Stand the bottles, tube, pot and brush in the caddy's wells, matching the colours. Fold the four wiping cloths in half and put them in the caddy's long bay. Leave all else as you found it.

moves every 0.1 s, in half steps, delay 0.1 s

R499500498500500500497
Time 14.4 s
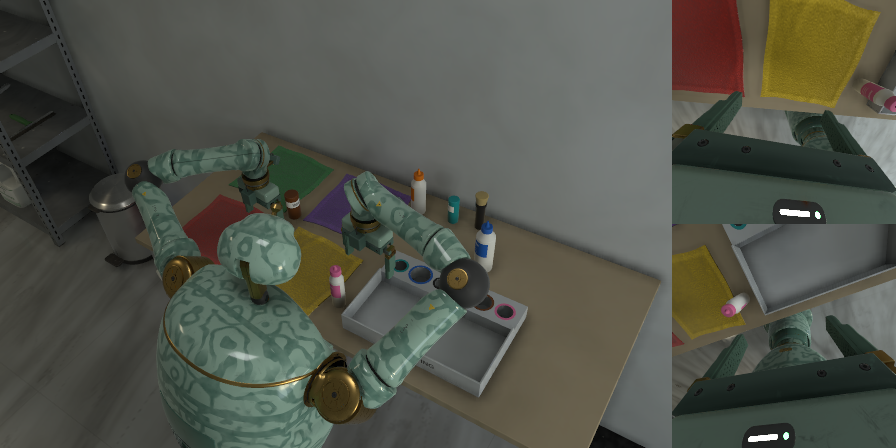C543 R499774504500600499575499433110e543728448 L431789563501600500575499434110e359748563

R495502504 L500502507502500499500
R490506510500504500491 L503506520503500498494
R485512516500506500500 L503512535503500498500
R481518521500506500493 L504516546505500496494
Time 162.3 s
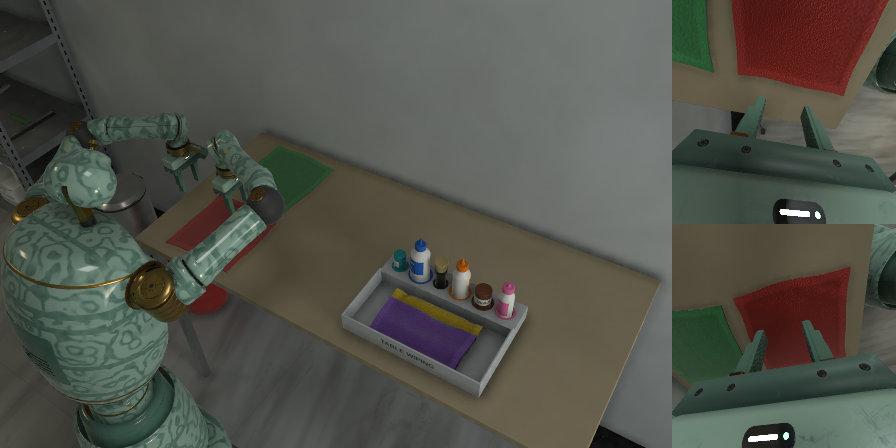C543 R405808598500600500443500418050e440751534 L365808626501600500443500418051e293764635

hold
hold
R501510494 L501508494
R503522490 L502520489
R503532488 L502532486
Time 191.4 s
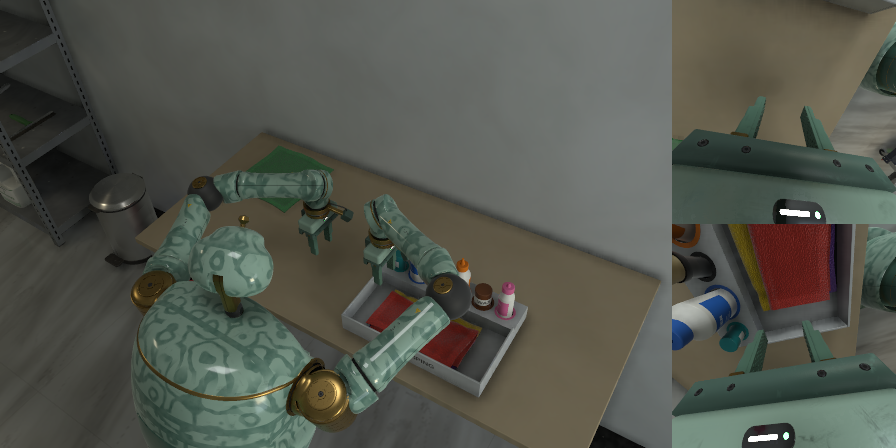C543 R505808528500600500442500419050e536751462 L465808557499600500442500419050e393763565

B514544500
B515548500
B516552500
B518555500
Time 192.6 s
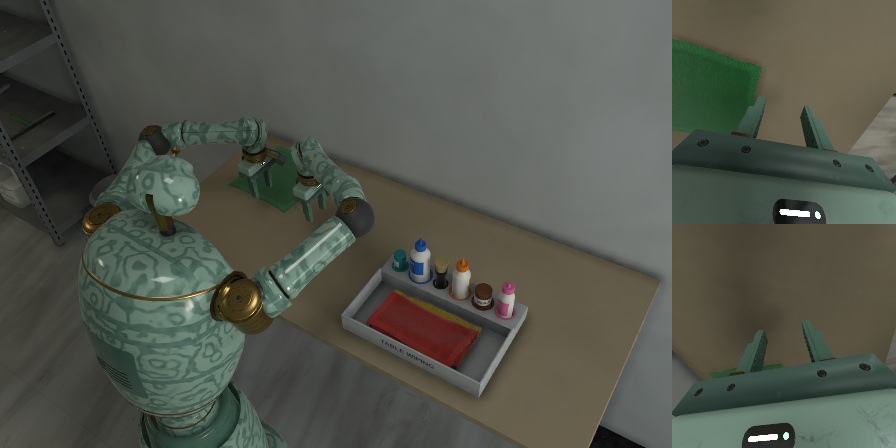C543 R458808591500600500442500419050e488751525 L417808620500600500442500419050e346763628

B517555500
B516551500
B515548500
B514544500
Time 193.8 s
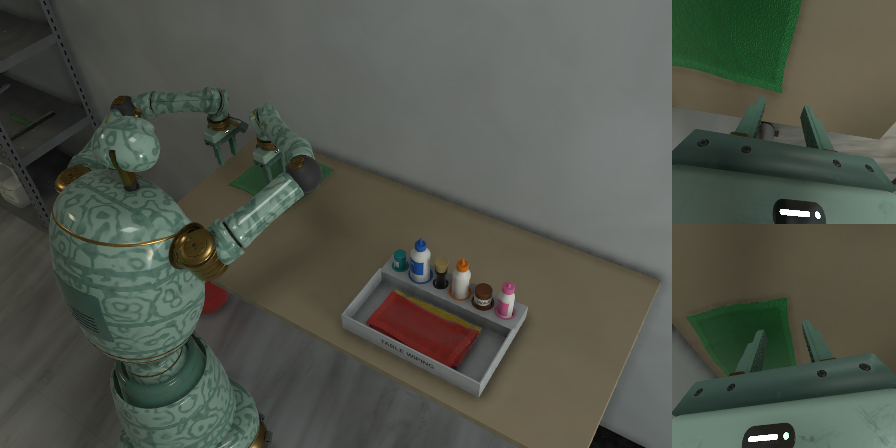C543 R430808627500600500442500419050e461751561 L390809656500600500442500419050e319763664

hold
hold
hold
R506506508 L506506508
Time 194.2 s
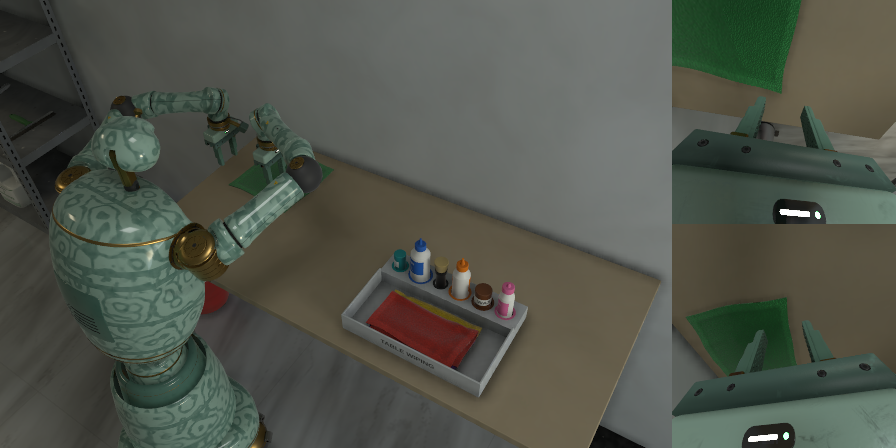C543 R430808627500600500442500419050e461751561 L390808656500600500442500419050e319763664

R513514518 L514514519
R519522526500502500500 L521522529500502500500
R524526532 L526524536
R531532539500504500500 L532530544502504499500
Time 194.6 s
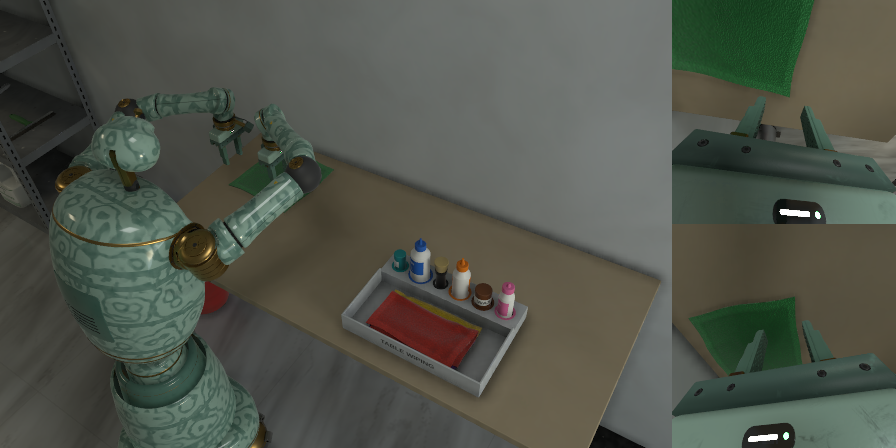C543 R435813632500600500441500419050e460754564 L395813662499600500441499419050e323767663

R537538547 L539538553502504499500
R542542554502504499500 L543544558500504500500
R542544554500504497500 L544544560502504499500
R535546548 L540542555502504499500
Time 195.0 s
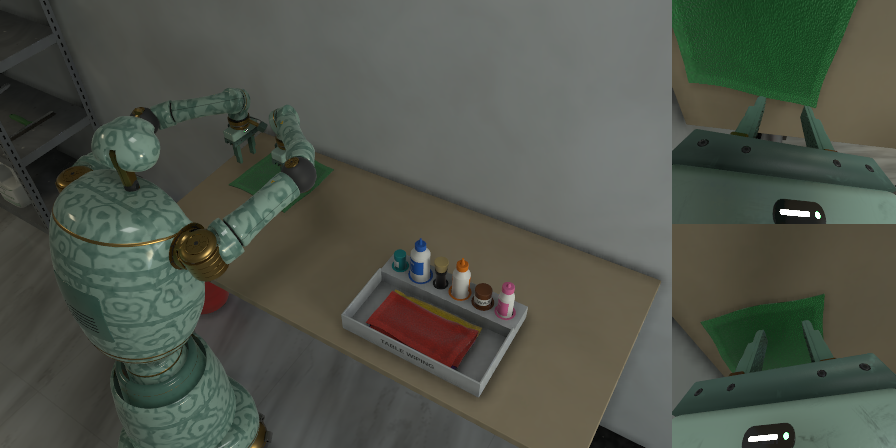C543 R443822644500600499438499421050e454761573 L404822674499600499438499421050e334775659

R530544540502502499500 L533542545
R518544524 L520544527
R507542510 L509544513
R501534502 L501536504
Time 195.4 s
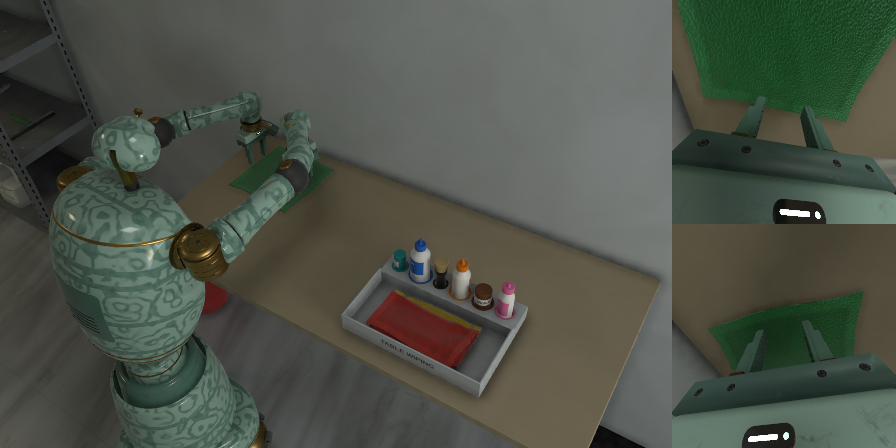C543 R448832650500600500438500422050e450768578 L409832681500600499438499422050e342780655

R500524500 L500526500502502499500
L500512500
R499502498
hold
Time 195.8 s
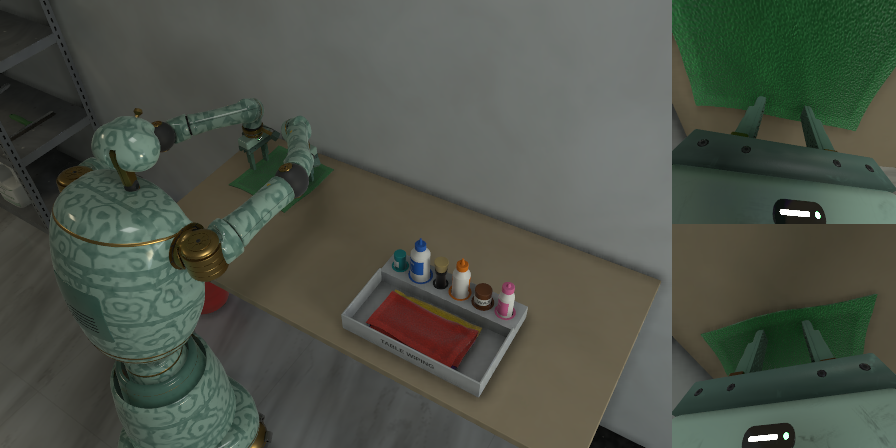C543 R448836650500600500438500422050e450770578 L409836682500600500437500422050e342782655

hold
R500502500 L499502498
R498506501 L500504500
R498508501 L500506500
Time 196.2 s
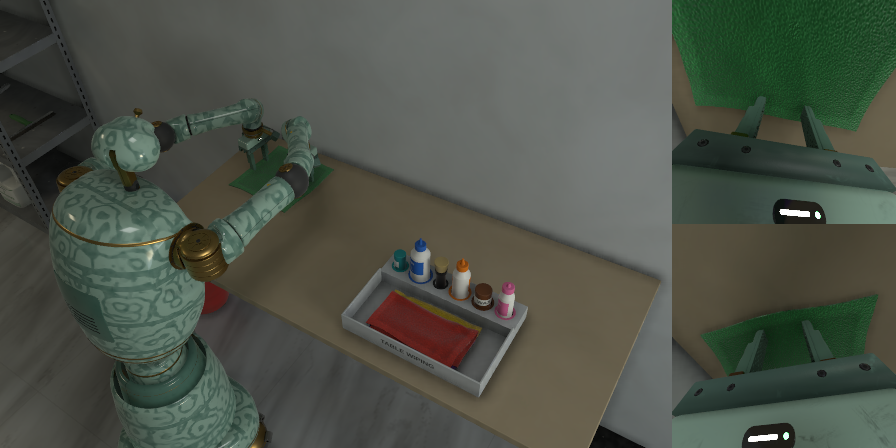C543 R448837650500600500438500422050e450771578 L409836682500600500437500422050e342783654

R498510501 L502506499
R500510500 L500508500
R499508498 L500506500
R499506498 L499504498
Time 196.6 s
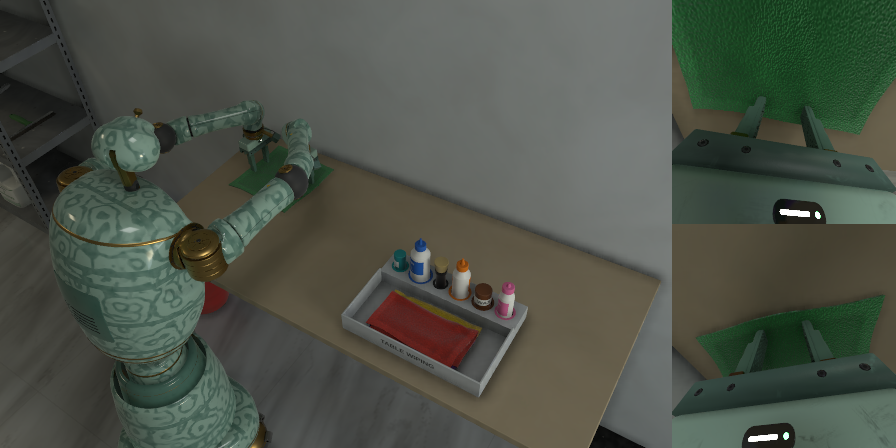C543 R448839650500600500438500422050e449772579 L409838682500600500437500422050e342784654

R500504500 L499504498
hold
R499502498
hold
hold
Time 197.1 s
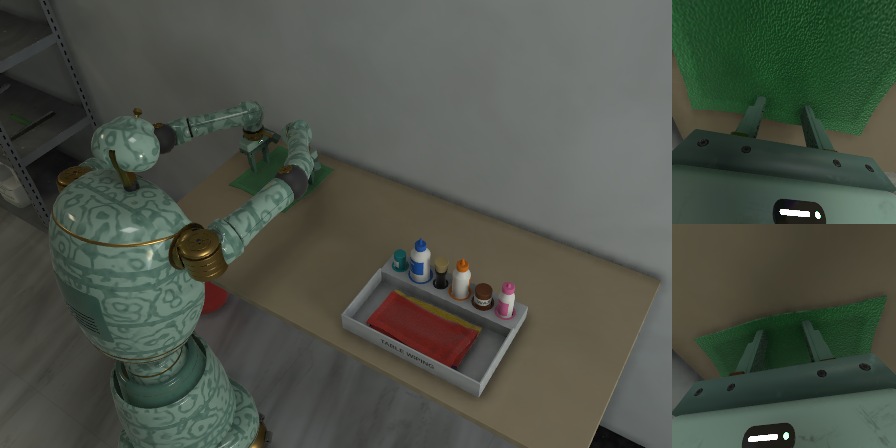C543 R448839650500600500438500422050e449772579 L409838682500600500437500422050e342784654

R500502500500500500494 L499502498500500500494
hold
hold
hold
R499502498500500500496 L499502498500500500495
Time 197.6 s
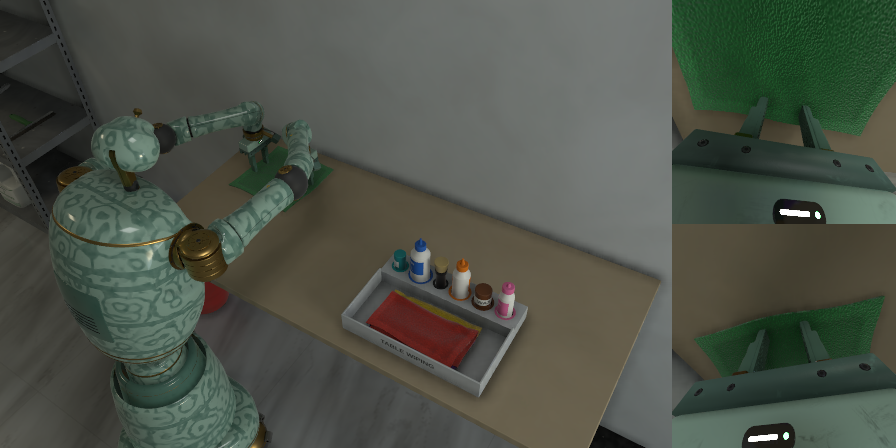C543 R448839650500600500438500422044e449772579 L409838682500600500437500422045e342784654

hold
hold
R500502500500500500494 L499502498500500500495
hold
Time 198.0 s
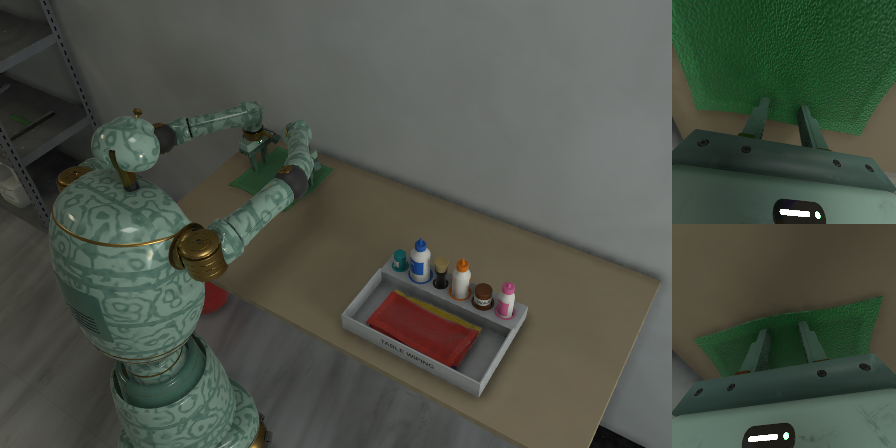C543 R448839650500600500437500422035e449772579 L409838682501600500437500422036e342784654

hold
R500502500500500500496 L500502500498500501495
hold
hold
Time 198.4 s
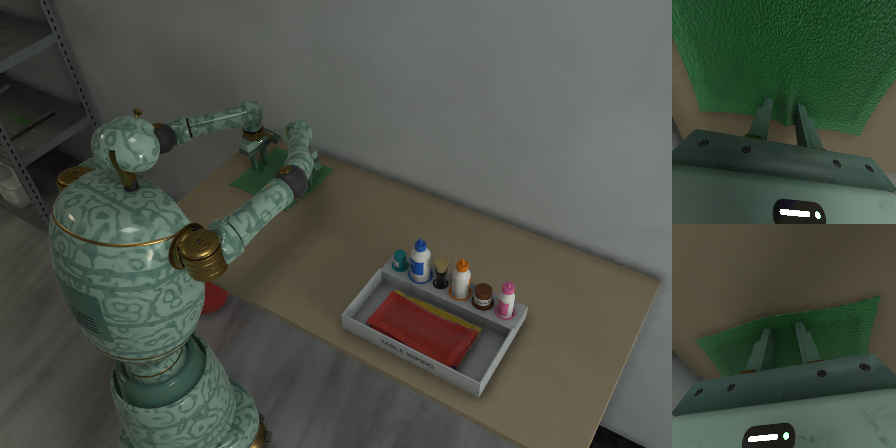C543 R448839650500600500437500422031e449773579 L409839682500600500437500422031e342784654

hold
R500502500500500500495 L499502498501500502495
hold
L500502500500500500500
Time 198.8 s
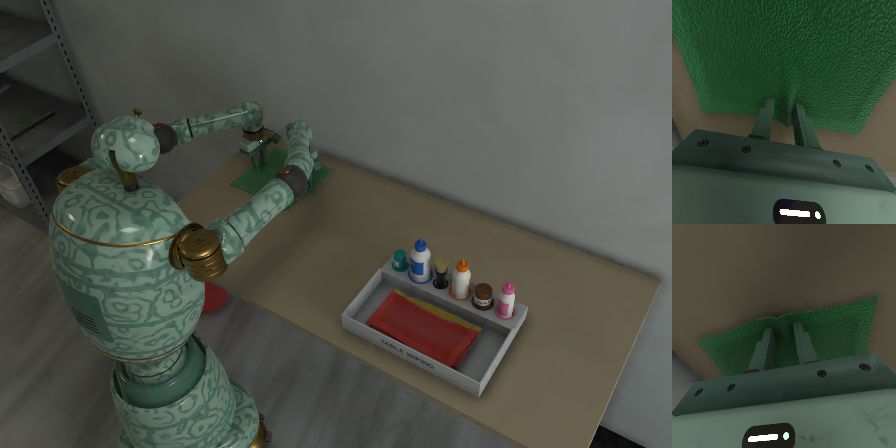C543 R448839650500600500437499422027e449773579 L409839682500600500437500422026e342784654

hold
R500502500502500499495 L497502500500500500496
hold
hold
